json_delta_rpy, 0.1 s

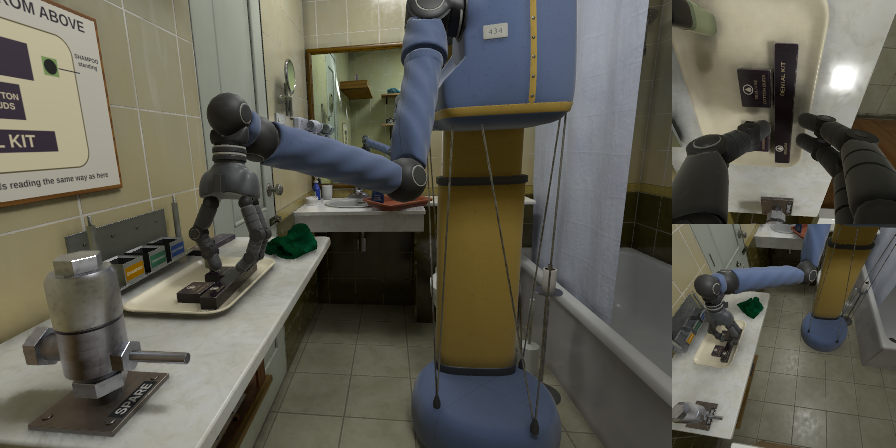R 746 -671 56, 18 -2 -98, 5 100 -2, 34, tips 0 -29 177, 15 27 178, -15 27 178. Base. Camera 1367 -398 254, -97 -12 -21, -11 99 -4

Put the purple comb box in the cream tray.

{"arm": {"position": {"x": -0.9, "y": -0.5, "z": -0.5}, "rotation": {"roll": -0.3, "pitch": -0.3, "yaw": -0.5}, "grip": 0.25, "thumb": {"thumb_x": 0.0, "thumb_y": -3.9, "thumb_z": 0.0}, "index": {"index_x": 0.0, "index_y": 4.0, "index_z": 0.1}, "middle": {"middle_x": 0.0, "middle_y": 4.3, "middle_z": 0.1}}}
